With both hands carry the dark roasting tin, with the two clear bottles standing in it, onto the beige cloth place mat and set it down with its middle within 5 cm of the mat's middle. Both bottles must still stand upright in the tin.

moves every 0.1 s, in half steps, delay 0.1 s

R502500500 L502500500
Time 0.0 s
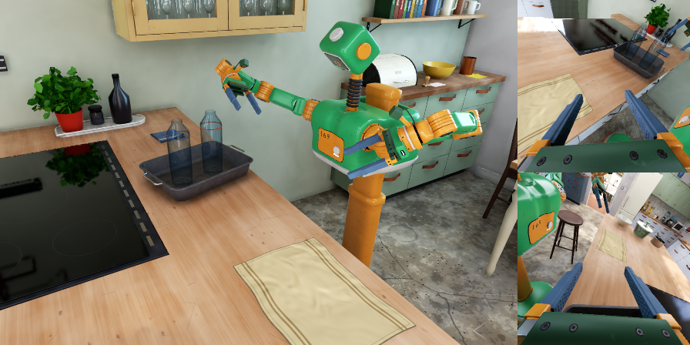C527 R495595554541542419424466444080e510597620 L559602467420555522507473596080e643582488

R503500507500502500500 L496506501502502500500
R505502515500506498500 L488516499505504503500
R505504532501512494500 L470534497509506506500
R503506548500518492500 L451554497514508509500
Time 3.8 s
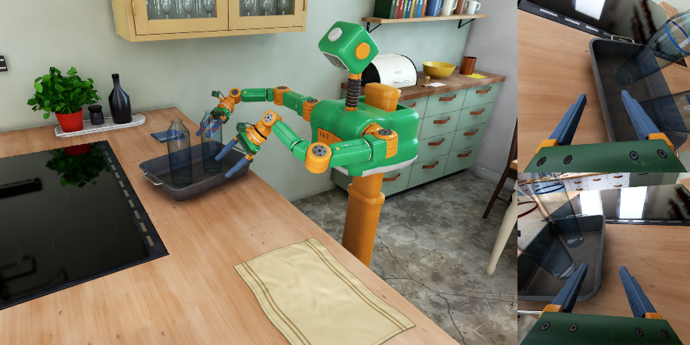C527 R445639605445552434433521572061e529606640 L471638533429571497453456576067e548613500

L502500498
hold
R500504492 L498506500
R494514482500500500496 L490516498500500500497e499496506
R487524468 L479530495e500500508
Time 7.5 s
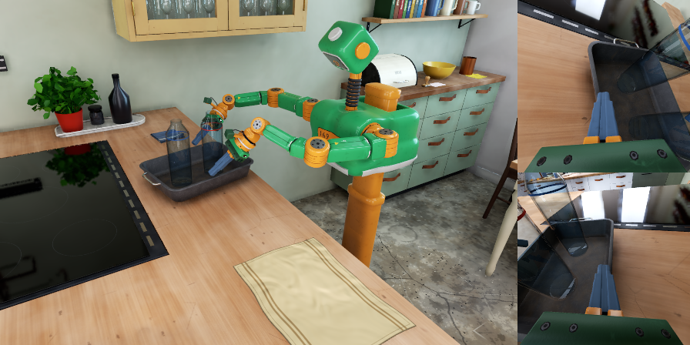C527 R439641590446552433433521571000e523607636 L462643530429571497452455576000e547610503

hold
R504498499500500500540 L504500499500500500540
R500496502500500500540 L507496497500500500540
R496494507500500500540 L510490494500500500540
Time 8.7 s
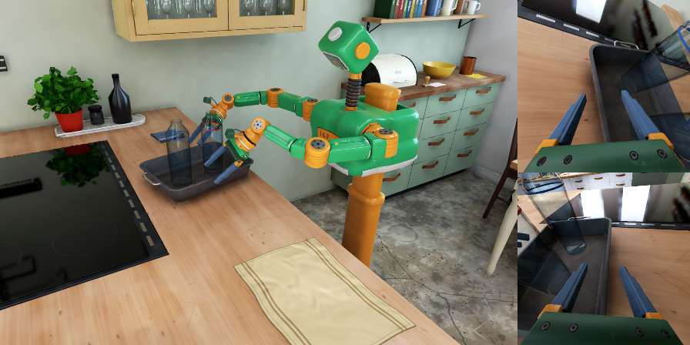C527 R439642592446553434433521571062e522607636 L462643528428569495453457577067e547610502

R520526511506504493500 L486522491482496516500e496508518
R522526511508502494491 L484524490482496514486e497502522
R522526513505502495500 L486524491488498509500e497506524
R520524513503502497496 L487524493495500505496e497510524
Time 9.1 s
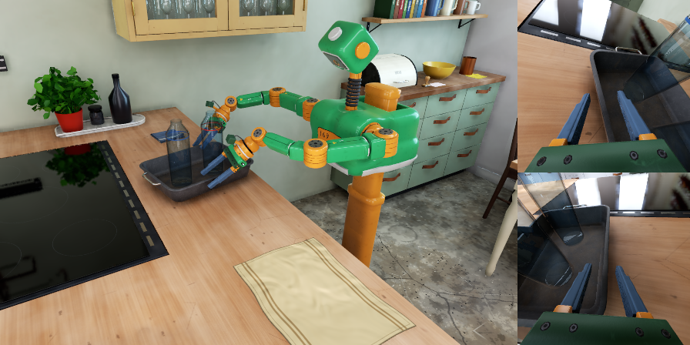C527 R442648595447558438436520574046e525607637 L457648526421560484455462581051e546612505

R517520508 L491520496500500502500
R513512505 L497512497
R510504500500498500500 L500506498
hold
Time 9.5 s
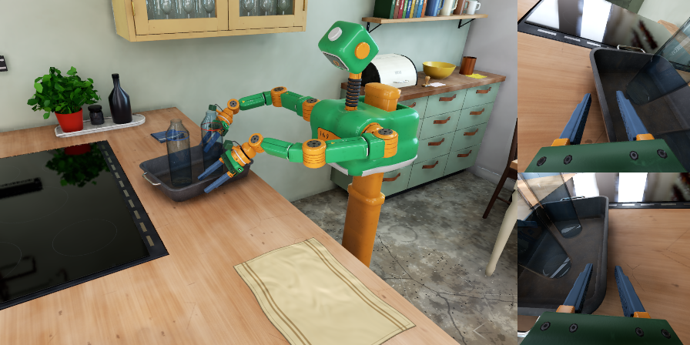C527 R445652597447559439437521574042e527607639 L455652526421559483455463581047e546614509

hold
R502498498500500500460 L504498499500500500460
L504498499500500500460
L506498499500500500463
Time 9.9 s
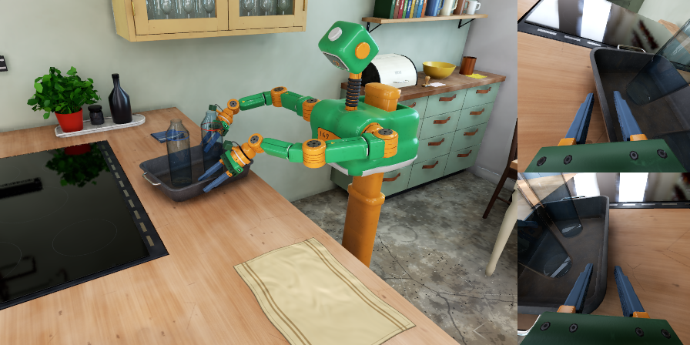C527 R445652597448559438436521574029e527607639 L455652526421559483455463581026e546614509

L507500497
hold
hold
R504496501 L502496498
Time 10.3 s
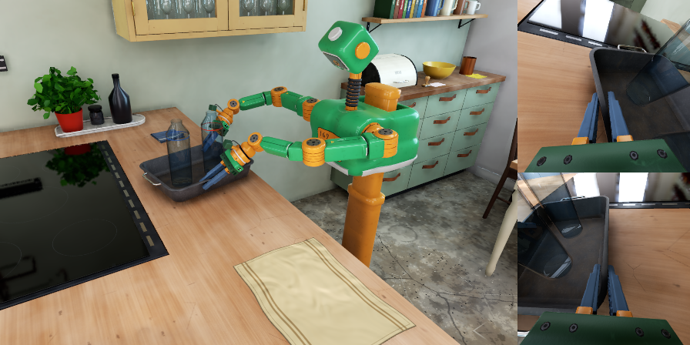C527 R445652596448559439436521574013e527607639 L455652526422559481453464581016e546613511

R504490501 L502490498
R504476499 L502478498
R507462497 L507462497
R512456492 L512452492
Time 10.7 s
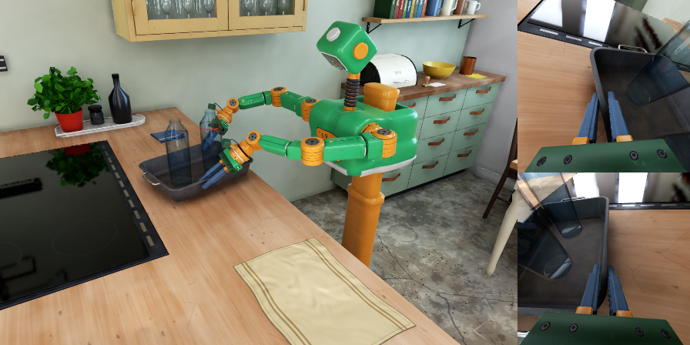C527 R445650596448560439437521575013e528607639 L454651526423561481452464580015e546612510

R515454489 L517454489
R515464489 L515460489
R510478490 L510472490
R505488495 L507484495
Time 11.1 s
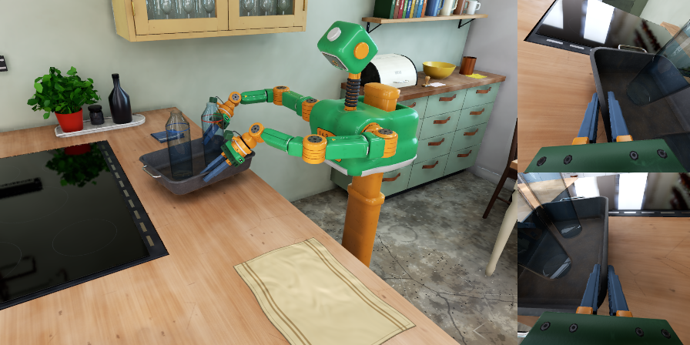C527 R447643594447559439437521575012e529606640 L456643524422560481452464580015e546609506

R504492499
R506494501500498502500
R506492499
hold
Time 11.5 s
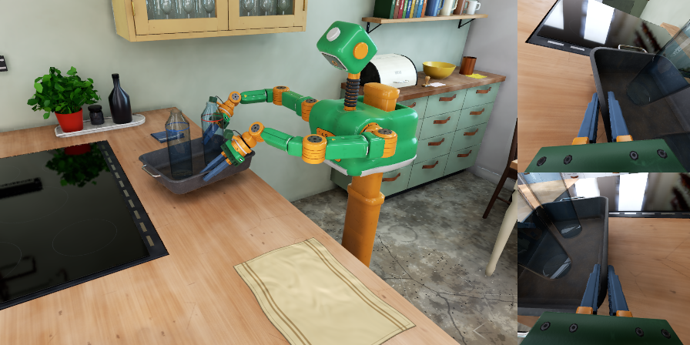C527 R446643594447559439437521574012e529606640 L456643523422560481452464580015e546608506

R507492497
R510494492 L512492492501504504500
R514494483500496500500 L518492484
R523494464 L530492468501502504500
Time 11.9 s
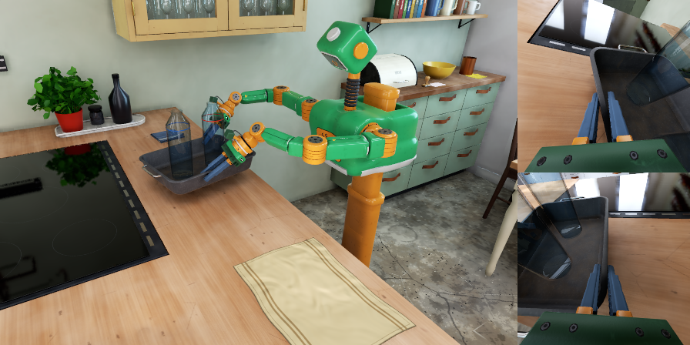C527 R447643593448559439436521574012e530606640 L457643522422560480452464580015e546608504

R532494448500494502500 L542494450
R543492430500492502500 L554494434503500505500
R548492417500490500500 L563494420503496503500
R551494409498490500500 L567494415502496502500
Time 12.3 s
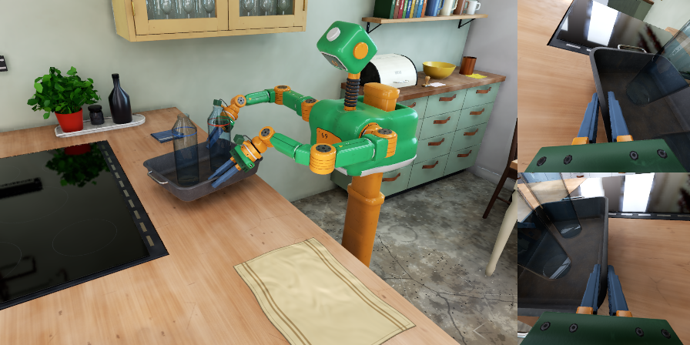C527 R453643581450559437434520572012e531605641 L466643510423559478450463578016e550609491

R552492405498490500500 L569494413500496502500
R552492405498490500500 L569494413500496502500
R552494405498490500500 L569494413499496504500e568500434
R552494405498488500500 L569494413499496504500e578498438
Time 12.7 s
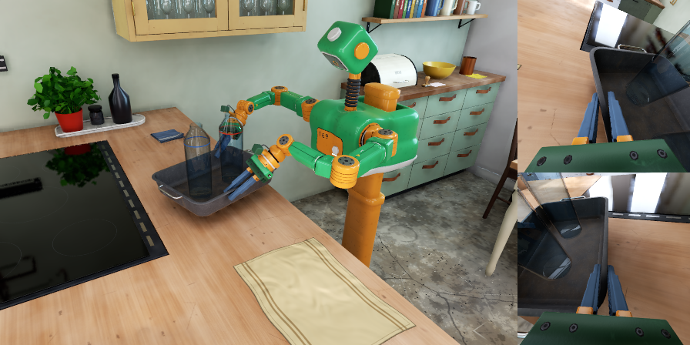C527 R463643561453559435430520568012e527606639 L481643491424560474445463575016e562610474

R554494406498488500500 L569494413500494502500e579498448
R555494404498490502500 L569494413500494502500e584496456
R555494404498490500500e443510442 L569494413499496504500e590500463
R555492404498488500500e443506434 L569492413499496504500e595498472
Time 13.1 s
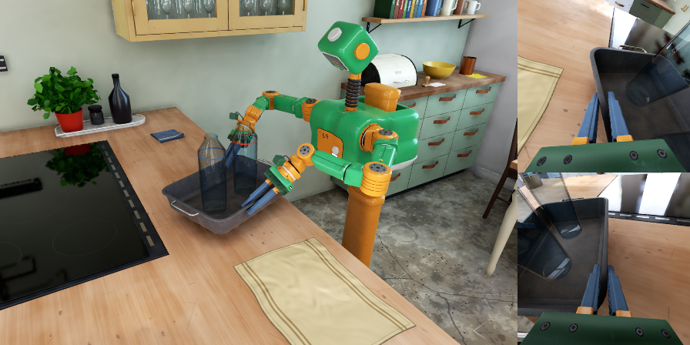C527 R473643540457559432426520564012e517608631 L495643472426560470441463572016e579610462

R555492404498488500500e447506424 L569492413499496504500e592494482
R557494404498488500500e452512415 L571492414497494503500e592494490
R554494406498488500500e459510411 L569492415497494503500e588494500
R554494406498488500500e468508405 L569492415497494503500e581496504
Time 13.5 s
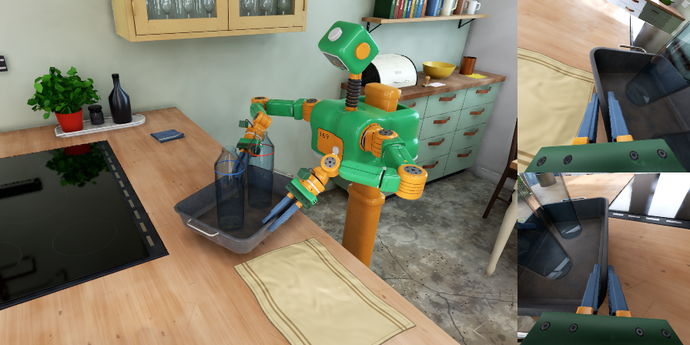C527 R484643519462560429422520559012e506610615 L510643452428560466437463568016e600609458

R554494408498488502500e479508403 L566492417497496503500e572496508
R554494408498488502500e488506401 L568492417497496503500e564492515
R554494408498488500500e497502403 L568492417497494503500
R554492408496488499500e508500403 L568490417497494503500
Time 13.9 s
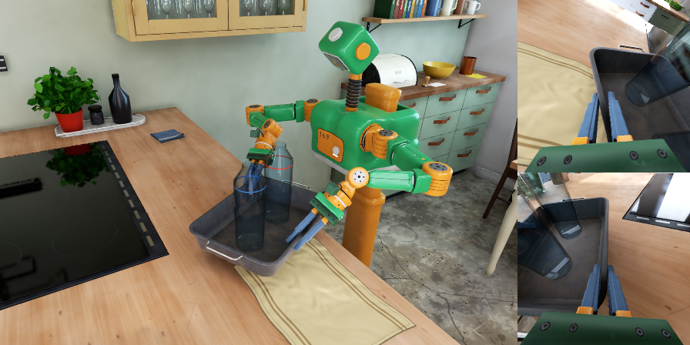C527 R494643498466560428419520555012e501612593 L524643433430561462433463564016e616607460

R551492409496488499500e517502406 L566490419495494503500
R551492409496488501500e524498411 L566490419495494505500
R551492409496490501500 L566490419495494503500
R551494409498490500500 L566490419495494503500
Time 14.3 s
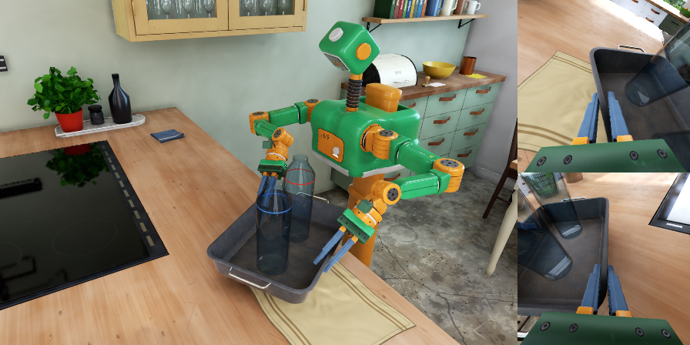C527 R505643477471560425415520549012e504612573 L539643414433560457429463560016e625606464

R551496411496490499500 L565494420497494503500
R546502422496490501500 L557500431495496505500
R538508439496492501500 L547506445495496503500
R525514463 L532512468
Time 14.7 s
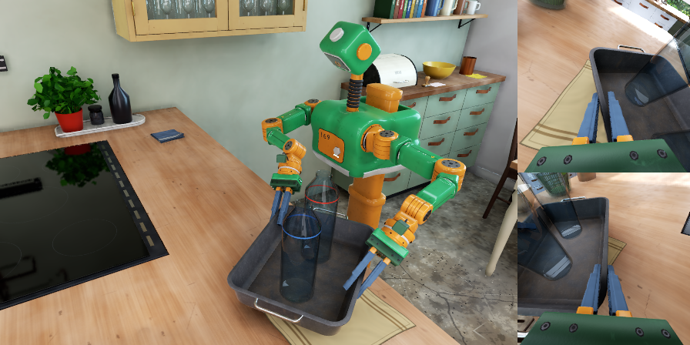C527 R515645457475560424413520544012e515612555 L552645396435560454426462556016e625606464

R514520485498496500500 L517518488
R506520499 L506518501
R503516507498498500500 L503512507
R502510509 L502506509
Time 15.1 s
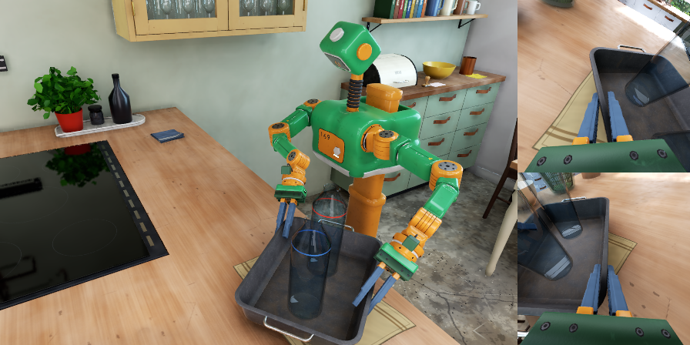C527 R517650452476559423412520543012e521614550 L555651392435560453425462555015e623607463

R503504507 L502500509
L502498509
hold
R501500506
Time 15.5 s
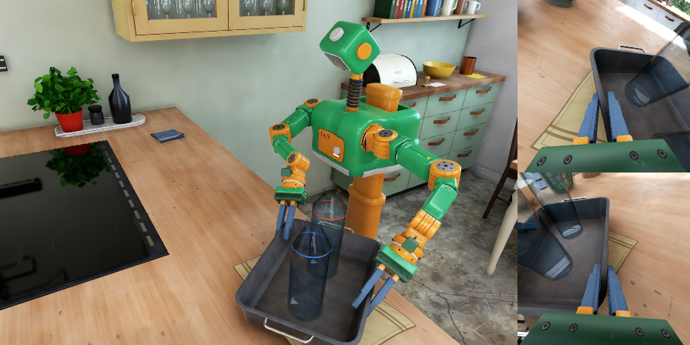C527 R518652452477559423412521543012e522616550 L555652392435560452425463555015e623607463

hold
hold
R501500506500498500532 L501500506498504502532
hold
R503496507 L502496509
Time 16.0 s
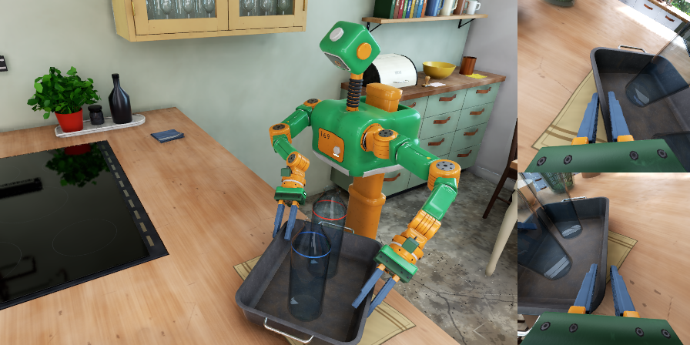C527 R517652453477559423412521542035e522616550 L556652392435560452425463555028e623607463

R502492509500500502503 L504492509498502502511
R505486515 L507484514
R507478522498500500509 L514474518500500500508
R510458537 L527456525
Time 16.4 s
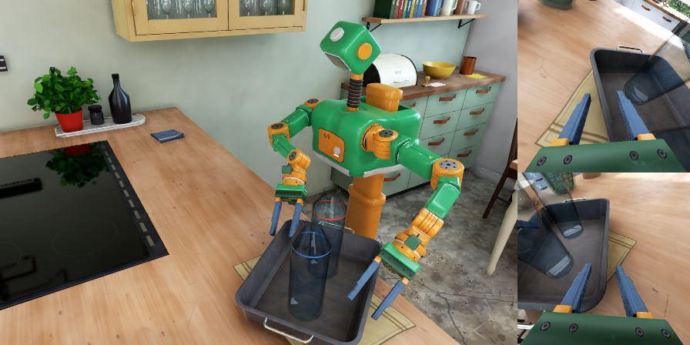C527 R518650454476559423412520542055e520615551 L557650393434559452426463556057e625607464

R515442551500500500511 L540442532500500500510
R518436555e471462526 L547434537e543492526
R518434557500500500510 L549432536502500500509e538498529
R517438553 L544438531
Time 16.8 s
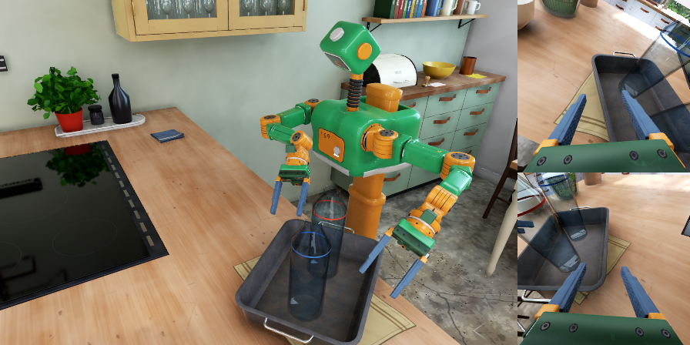C527 R521637465476558422412520542075e514610557 L566637400435559452426463556076e634604469

R513448544502500498504 L537448525500502500504
R509464531 L527464518
R506478520500500500500 L518478512
R504488509 L508488508
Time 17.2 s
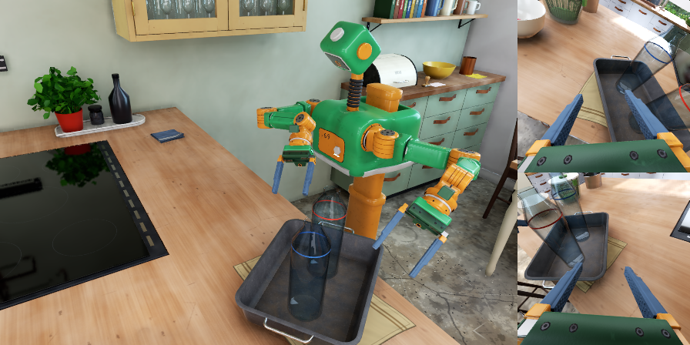C527 R524627473477559423412521542080e510603561 L573627404435559452426463556080e639603474

hold
hold
hold
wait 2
R499500506 L499498504
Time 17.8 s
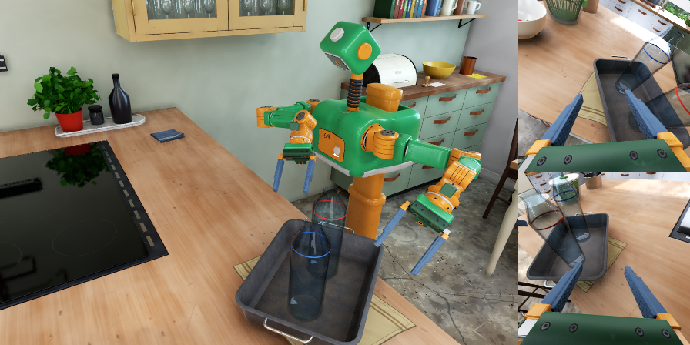C527 R524626474477559423412520542080e510603562 L574627404435559453426463556080e640603475

R498500508 L496498507
R498500508
R499500506
hold
